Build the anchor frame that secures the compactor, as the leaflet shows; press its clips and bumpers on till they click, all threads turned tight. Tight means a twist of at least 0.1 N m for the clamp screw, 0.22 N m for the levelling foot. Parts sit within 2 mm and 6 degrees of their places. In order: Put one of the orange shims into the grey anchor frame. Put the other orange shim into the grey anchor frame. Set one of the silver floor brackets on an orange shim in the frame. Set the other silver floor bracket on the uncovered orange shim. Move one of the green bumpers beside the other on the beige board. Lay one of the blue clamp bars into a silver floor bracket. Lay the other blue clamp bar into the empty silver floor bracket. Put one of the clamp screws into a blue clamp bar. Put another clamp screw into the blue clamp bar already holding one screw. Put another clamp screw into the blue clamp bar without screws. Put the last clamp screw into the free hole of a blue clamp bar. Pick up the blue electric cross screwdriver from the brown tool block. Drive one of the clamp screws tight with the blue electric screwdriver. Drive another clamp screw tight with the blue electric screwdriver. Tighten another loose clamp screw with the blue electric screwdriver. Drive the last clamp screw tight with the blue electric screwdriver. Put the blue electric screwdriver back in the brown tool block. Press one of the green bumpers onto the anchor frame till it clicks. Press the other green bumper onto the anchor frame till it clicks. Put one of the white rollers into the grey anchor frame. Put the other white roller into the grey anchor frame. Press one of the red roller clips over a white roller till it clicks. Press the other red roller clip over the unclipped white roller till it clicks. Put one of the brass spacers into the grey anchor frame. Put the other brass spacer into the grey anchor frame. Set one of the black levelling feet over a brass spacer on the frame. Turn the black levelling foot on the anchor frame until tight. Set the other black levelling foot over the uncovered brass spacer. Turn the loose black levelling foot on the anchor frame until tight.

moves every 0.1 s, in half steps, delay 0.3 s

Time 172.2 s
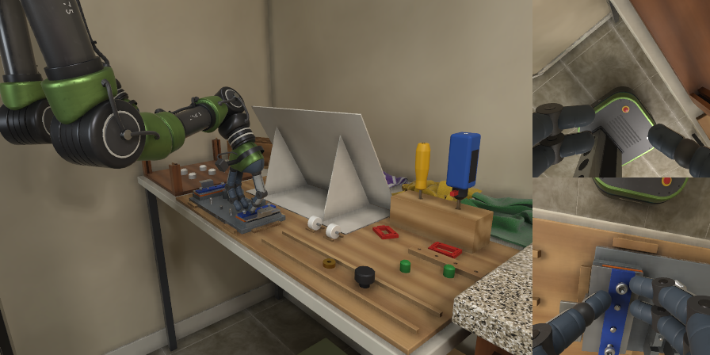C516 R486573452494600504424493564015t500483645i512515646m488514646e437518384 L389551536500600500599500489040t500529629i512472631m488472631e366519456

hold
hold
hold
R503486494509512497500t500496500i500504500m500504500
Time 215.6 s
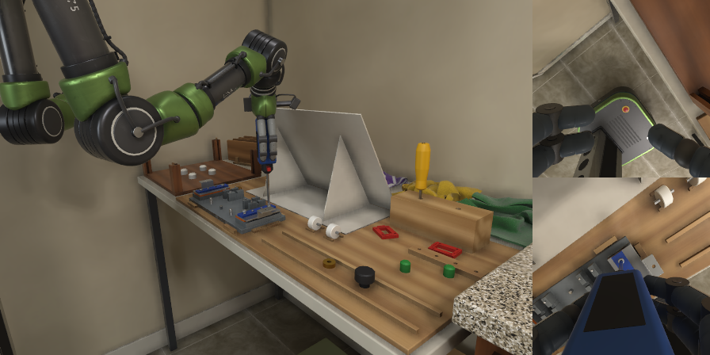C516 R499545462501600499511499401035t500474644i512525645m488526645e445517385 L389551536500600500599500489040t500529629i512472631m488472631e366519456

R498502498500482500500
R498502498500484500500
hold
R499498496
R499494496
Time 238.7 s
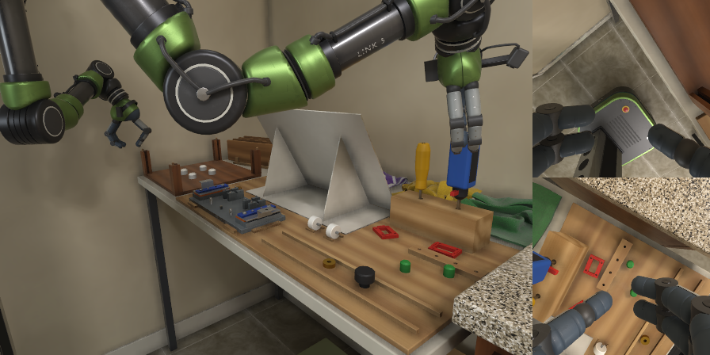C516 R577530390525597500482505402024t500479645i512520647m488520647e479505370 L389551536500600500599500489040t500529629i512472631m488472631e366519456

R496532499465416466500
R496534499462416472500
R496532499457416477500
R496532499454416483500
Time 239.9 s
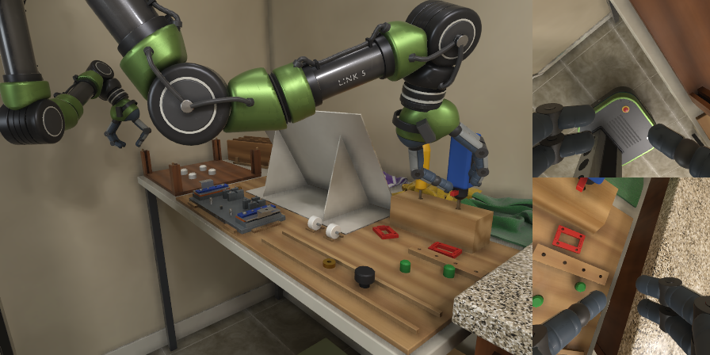C516 R577545389555583506580449470025t500478646i512521647m488521647e476507373 L389551536500600500599500489040t500529629i512472631m488472631e366519456

R498530500450416496500
R498530500450416496500
R498530500452414498500
R498530500451414500500
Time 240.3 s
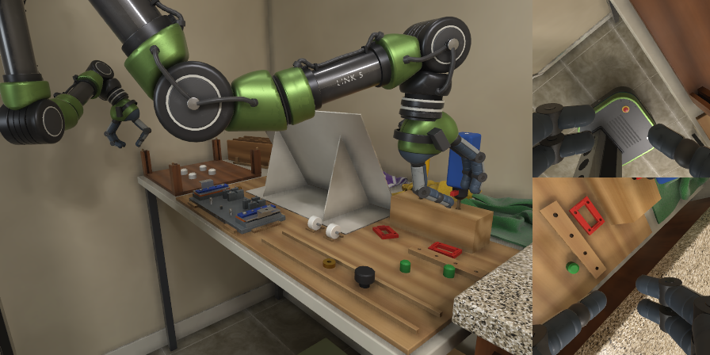C516 R577551389554584510579446528025t500478646i512521647m488521647e476507376 L389551536500600500599500489040t500529629i512472631m488472631e366519456

R498530500452414507500
R498532500453416513500
R500530500456418519500
R500530500457418526500
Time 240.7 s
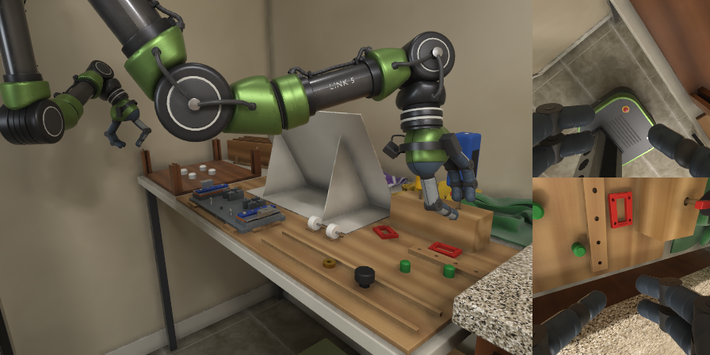C516 R577555389550586512559456568025t500478646i512521647m488521647e475507378 L389551536500600500599500489040t500529629i512472631m488472631e366519456

R502528500462418535500
R502528500465420541500
R504526501469420542500
R502528500473418540500
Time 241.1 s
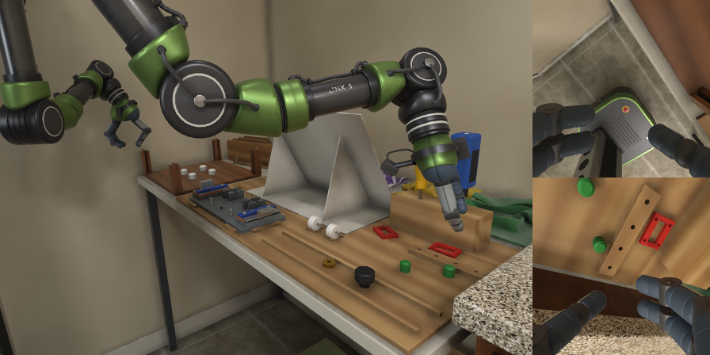C516 R577560389536593510524480595025t500478646i512521647m488521647e478505381 L389551536500600500599500489040t500529629i512472631m488472631e366519456

R500532500479412533500
R498534498484408526500
R498536498490406515500
R498538498495408507500
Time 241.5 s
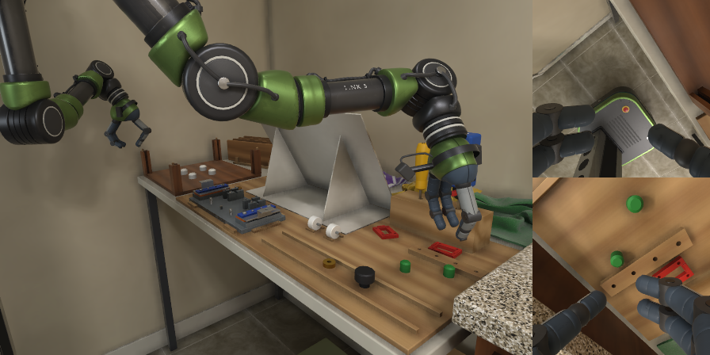C516 R577565389511599504482498598025t500478646i512521647m488521647e485500383 L389551536500600500599500489040t500529629i512472631m488472631e366519456

R498538498498424502500
R498536500498446500500
R498526500498468500500
R498516500
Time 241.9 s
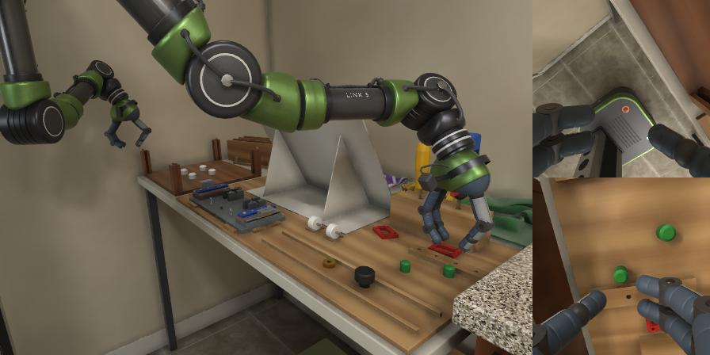C516 R577571389500600501437500578025t500478646i512521647m488521647e483502382 L389551536500600500599500489040t500529629i512472631m488472631e366519456

hold
hold
hold
hold
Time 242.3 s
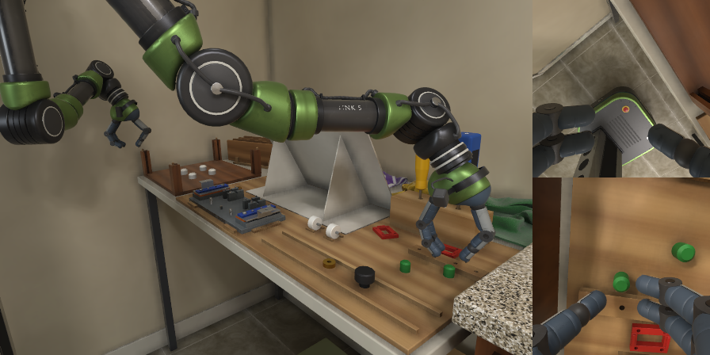C516 R577576389500600500424500565025t500478646i512521647m488521647e481503381 L389551536500600500599500489040t500529629i512472631m488472631e366519456

R498516498
R498532498
R498540498
R498536500
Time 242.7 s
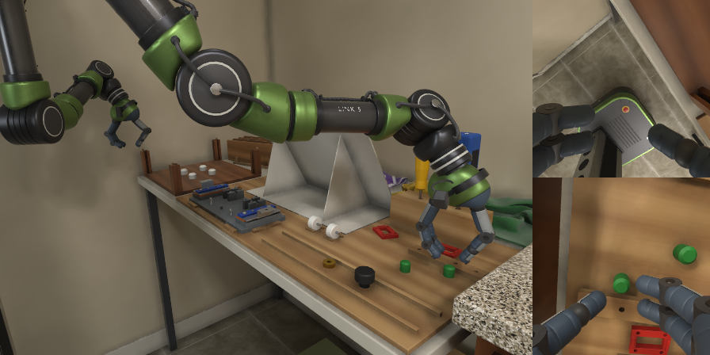C516 R577576389500600500423500564025t500478646i512521647m488521647e481503381 L389551536500600500599500489040t500529629i512472631m488472631e366519456

R498522500
hold
hold
hold
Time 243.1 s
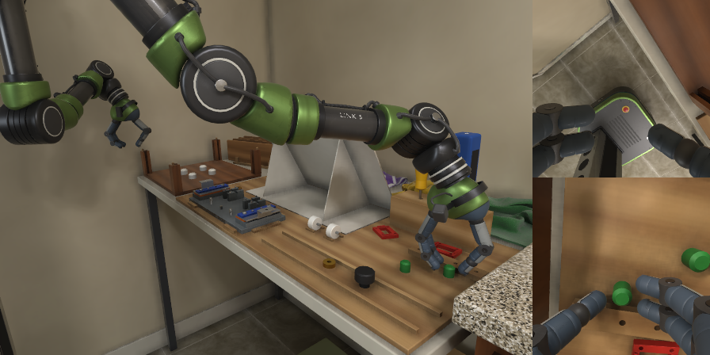C516 R577582389500600500424500564025t500478646i512521647m488521647e483502382 L389551536500600500599500489040t500529629i512472631m488472631e366519456

hold
Rt500505500i500495500m500495500
hold
Rt500505500i500495500m500495500
Rt500505500i500495500m500495500
Rt500505500i500495500m500495500
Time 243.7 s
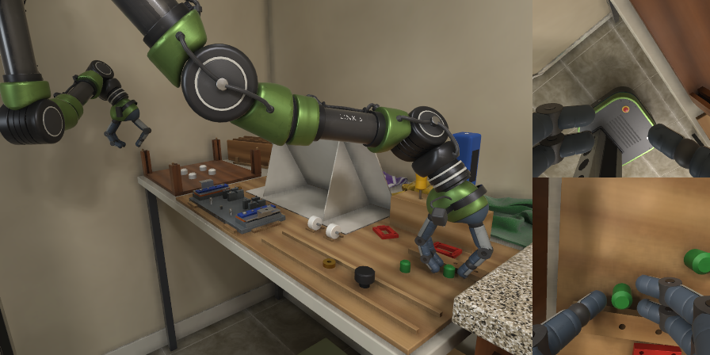C516 R577583389500600500423500564021t500481646i512519647m488519647e483502382 L389551536500600500599500489040t500529629i512472631m488472631e366519456

Rt500505500i500495500m500495500
Rt500500499i500495500m500500499
Rt500503499i500498499m500498499
Rt500506497i500497498m500495498
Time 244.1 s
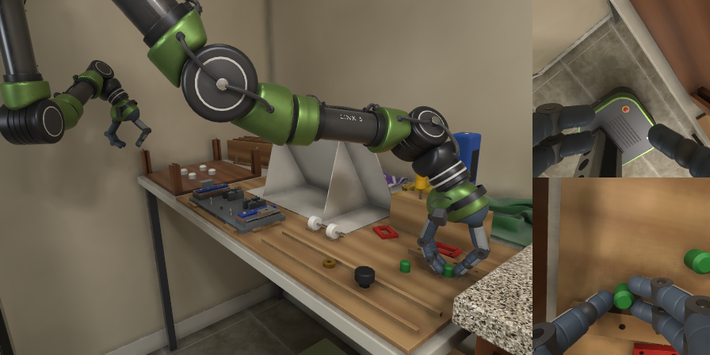C516 R577583389500600500424500564011t500486646i512513647m488514647e483502382 L389551536500600500599500489040t500529629i512472631m488472631e366519456

Rt500508497i500497498
hold
Rt500506499i500496499
Rm500494498
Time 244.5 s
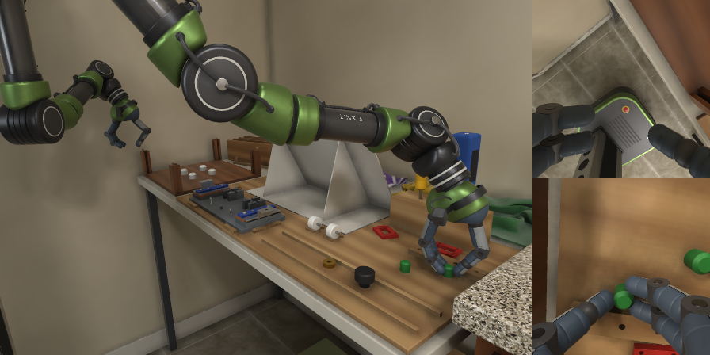C516 R577583389500600500424500564009t500487645i512512647m488514647e483502382 L389551536500600500599500489040t500529629i512472631m488472631e366519456

Rt500505498
hold
hold
hold
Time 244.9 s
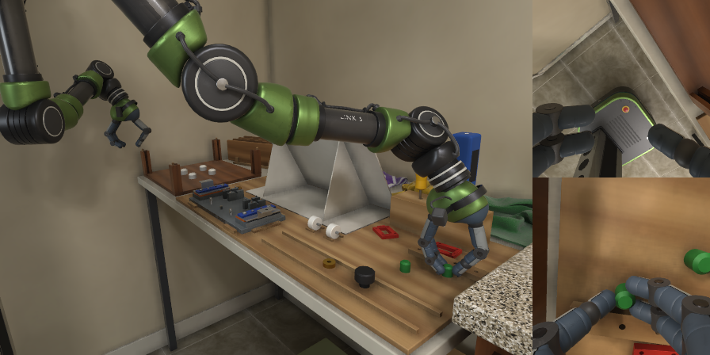C516 R577583389500600500424500564009t500487646i512513647m488514647e483502382 L389551536500600500599500489040t500529629i512472631m488472631e366519456

R498472500502496500500
R493446503502492500500
R476418523500484500500
R450410549500476500500
